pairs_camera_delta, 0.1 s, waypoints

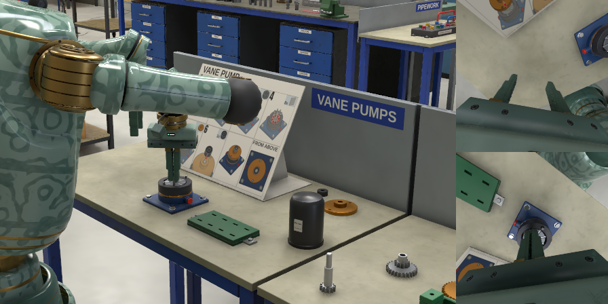R -127 54 1692, 0 95 32, -100 -2 7, 2. L -236 -63 1868, 0 95 31, -4 31 -95, 60. Base. Camera 659, 0 -95 -31

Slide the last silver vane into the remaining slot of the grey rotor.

R: position x=+0 y=+11 z=+3 grip=-2 | L: position x=+0 y=+0 z=+0 rotation rx=+0.1 ry=-0.2 rz=+0.3 grip=+1 | base forward=+0 left=+0 turn_left=+0.0
